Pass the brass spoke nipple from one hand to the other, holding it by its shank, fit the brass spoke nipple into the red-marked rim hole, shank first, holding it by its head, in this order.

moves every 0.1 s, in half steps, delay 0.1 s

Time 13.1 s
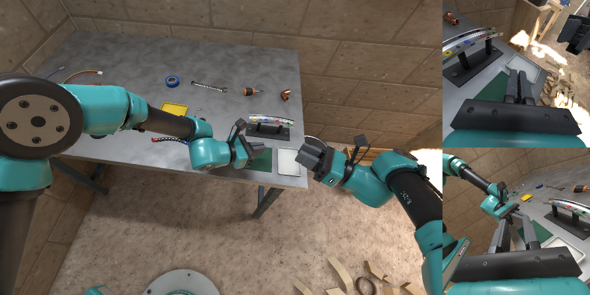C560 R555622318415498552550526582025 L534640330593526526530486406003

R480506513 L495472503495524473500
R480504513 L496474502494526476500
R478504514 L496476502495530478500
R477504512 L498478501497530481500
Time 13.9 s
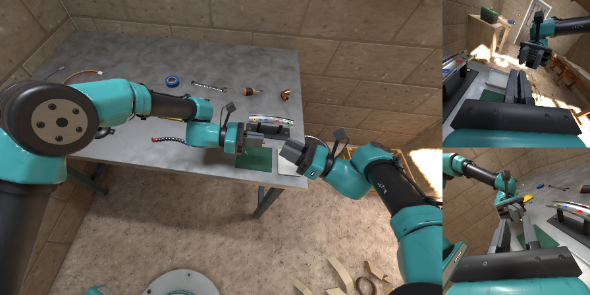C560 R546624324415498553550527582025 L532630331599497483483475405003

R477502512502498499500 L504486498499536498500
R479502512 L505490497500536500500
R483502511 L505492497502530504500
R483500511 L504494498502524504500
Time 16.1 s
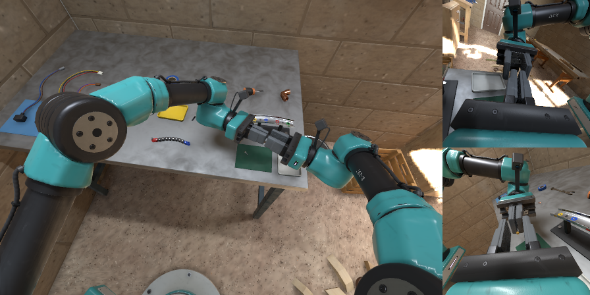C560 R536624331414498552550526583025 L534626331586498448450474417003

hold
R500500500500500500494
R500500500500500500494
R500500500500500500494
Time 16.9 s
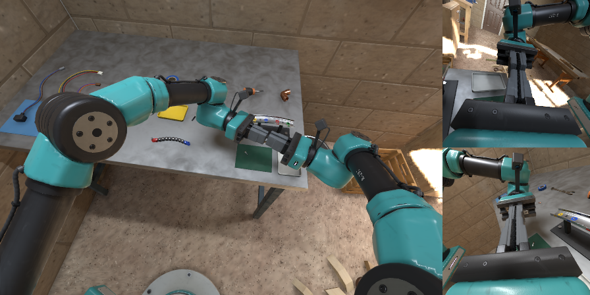C560 R536624331414498552550526583005 L534626331586498449450474417003

hold
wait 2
L500500500500500500523
hold
hold
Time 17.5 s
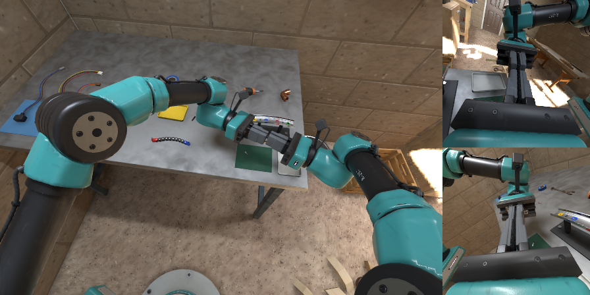C560 R536624331414498552550526583005 L534626331586498449450474417008

hold
hold
hold
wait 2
R502500499495500496500 L491500505500498500500
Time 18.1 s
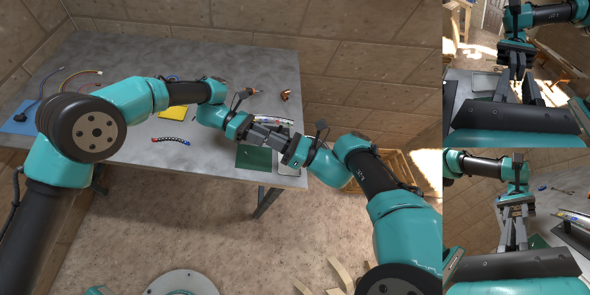C560 R536624331414498552550526583005 L534626331586498449450474417026

R504498500489502492500 L482500510500496500500
R504496503484504488500 L476500515502496499500
R505498504480504484500 L473500517502494499500
R507498508475506479500 L469500519502494499500
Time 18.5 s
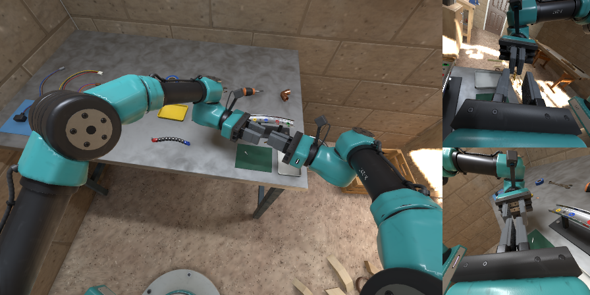C560 R537624331416509553553530579005 L530626333587498451452475416026

R508498511472508479500 L471500518504494498500
R508498519474510478500 L473500517504494498500
R508500523475512475500 L471500518504492498500
R507500526478516476500 L471498518505492497500
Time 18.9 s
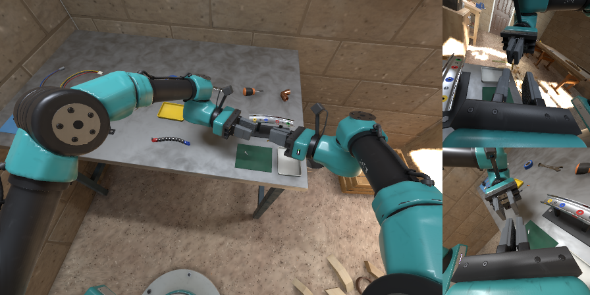C560 R539623334422532554563536569005 L524626337589498455456478413026

R507500530479518475500 L472498520507494496500
R508504536479520475500 L476500518509494495500
R509504541482522476500 L479500516509494495500
R508506544487524475500 L484498513509494495500
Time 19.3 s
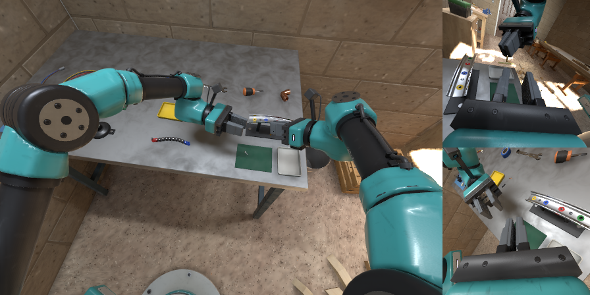C560 R541624341437554556577533554005 L518626341592498460460484410026

R509508545489526476500 L486498512509494495500
R509510550492528477500 L488500511509494495500
R510512552495530478500 L490500510509494495500
R510516552499532478500 L490500510509494495500
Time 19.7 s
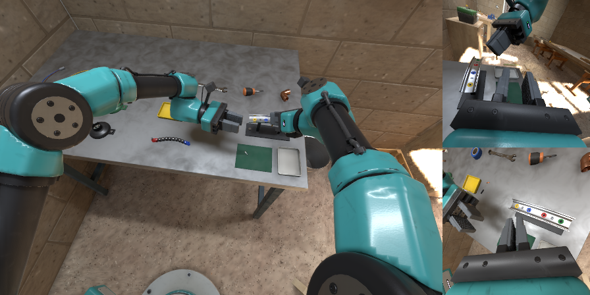C560 R543625351459567562591522536005 L515626343593497464464491407026

R510518552503532480500 L489498508509496495500
R507520546505528484500 L490498508508496498500
R508520536507524487500 L490500508506496499500
R507516526506516490500 L494500506505498497500
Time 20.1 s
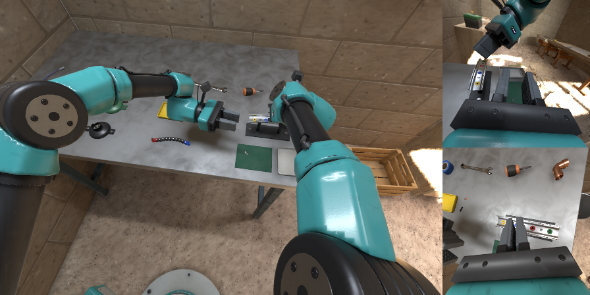C560 R545629361482570569598509516005 L513626345594497467467498406026

R503512514504510495500 L495502503
R501508506 L498500501
L498500501500498500500
hold
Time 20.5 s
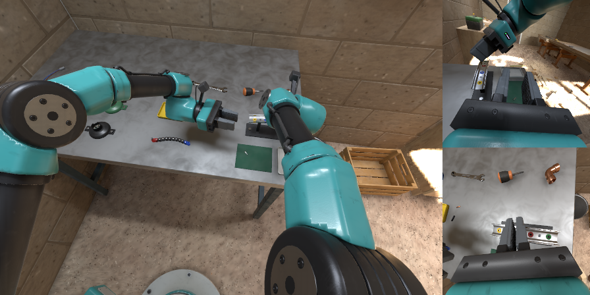C560 R546631364489568572599506510005 L512626346594496467467500406026

hold
hold
R510502497
R518504495
R523506496
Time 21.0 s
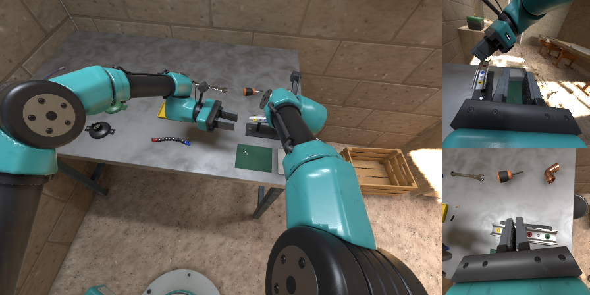C560 R547631364489568572599506509005 L512626346595496468468500405026

R523508496499500498500
R519512497
R514514497
R508516498
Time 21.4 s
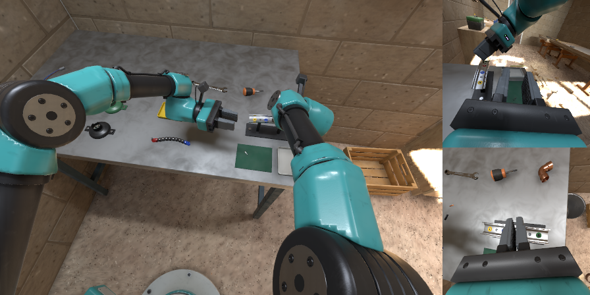C560 R551633363489569572599505509005 L512626346595496468468500405026

R502514499
hold
R500502500
hold
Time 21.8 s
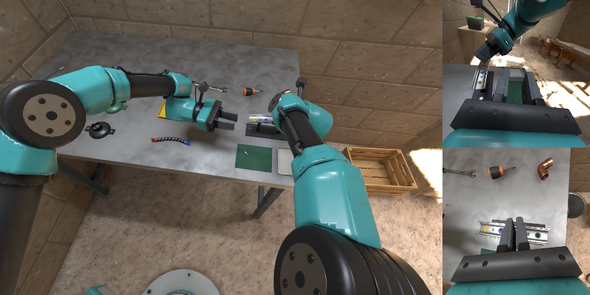C560 R552635363490569572599505509005 L512626346595496468468500405026

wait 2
R499500498
hold
R500502500
R500504500
R500506500
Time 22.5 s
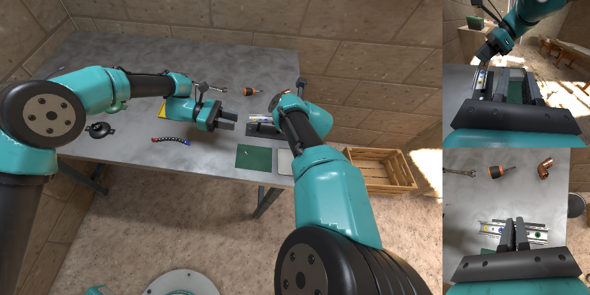C560 R552635363489569572599505509005 L512626346595496468468500405026

R500506500
hold
hold
hold
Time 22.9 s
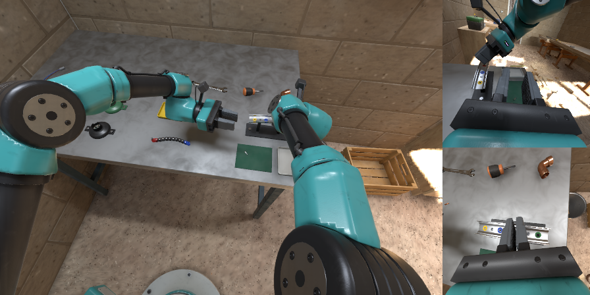C560 R552637363489569572599505509005 L512626346595496468468500405026

R500504500
R500508500
R500510500
R500510500
R500510500
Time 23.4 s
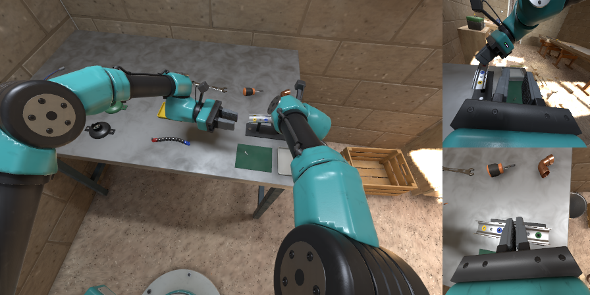C560 R552638363489569572599505509005 L512626346595496468468500405026

R500506500
R500504500
hold
hold
R500502500500500500510
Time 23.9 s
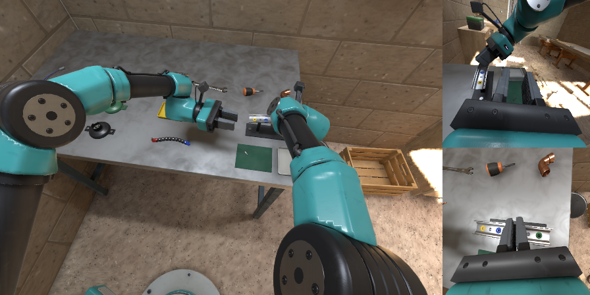C560 R552639363489569572599505509005 L512626346595496468468500405026

R500502500500500500509
hold
hold
R497496499 L500500500
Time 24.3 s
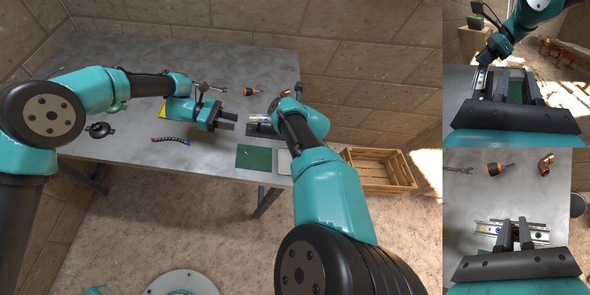C560 R552639363490569572599505509014 L512626346595496468468500405026

R499486498
R503466494500500500526
R506444485
R506430474
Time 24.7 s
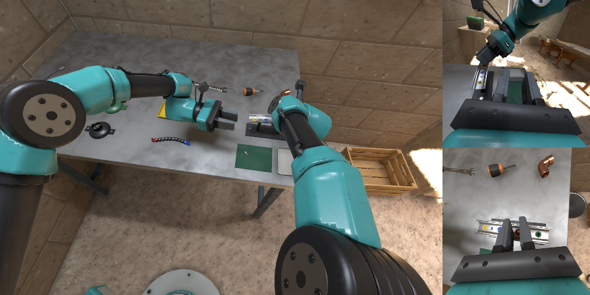C560 R552636362489569572599506509019 L512626346595496468468500405026

R508426461
R509434458
R507450467
R504470477
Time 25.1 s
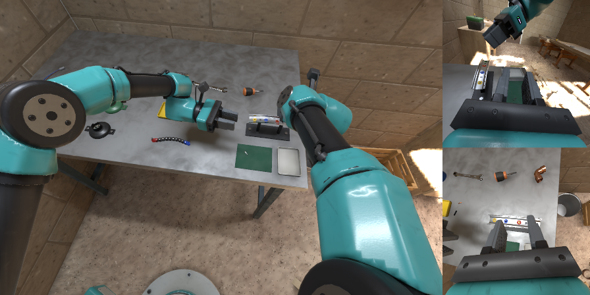C560 R554620355490568572599505509040 L512626346595496468468500405026

hold
hold
hold
hold
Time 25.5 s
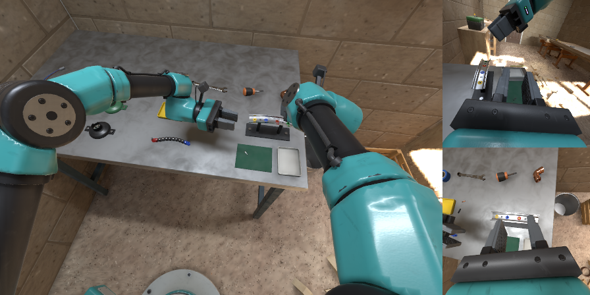C560 R554617352489569572599505509040 L512626346595496468468500405026

hold
hold
hold
hold
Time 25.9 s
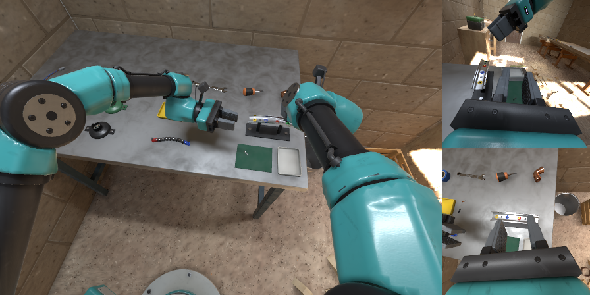C560 R554617352489569572599505509040 L512626346595496468468500405026

hold
hold
hold
hold
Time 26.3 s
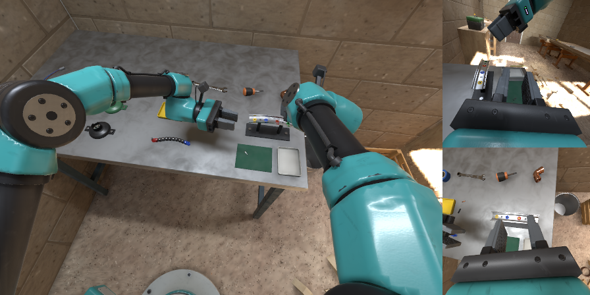C560 R554617352489569572599505509040 L512626346595496468468500405026

done
